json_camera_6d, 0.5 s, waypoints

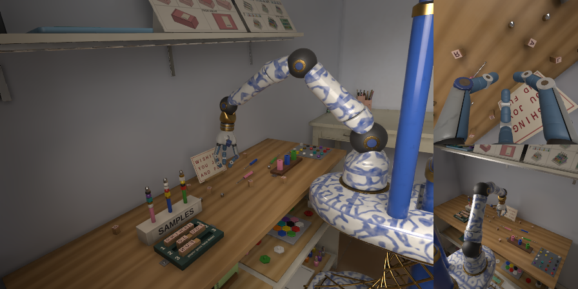R 35 82 1140, -5 96 26, -90 -16 41, 31, tips 0 -23 146, 21 12 147, -20 12 147. Base. Camera 546, -9 -94 -32
{"arm": {"position": [0.035, 0.082, 1.140], "rotation": [-0.442, 0.212, -0.871, -0.895, -0.163, 0.415], "gripper": 0.031, "thumb": [0.000, -0.023, 0.146], "index": [0.021, 0.012, 0.147], "middle": [-0.020, 0.012, 0.147]}, "base": [0.000, 0.000, 0.000]}

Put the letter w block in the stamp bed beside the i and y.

{"arm": {"position": [0.033, 0.037, 1.136], "rotation": [-0.299, 0.216, -0.930, -0.953, -0.123, 0.278], "gripper": 0.031, "thumb": [0.000, -0.024, 0.146], "index": [0.021, 0.011, 0.147], "middle": [-0.020, 0.012, 0.146]}, "base": [0.000, -0.002, 0.000]}
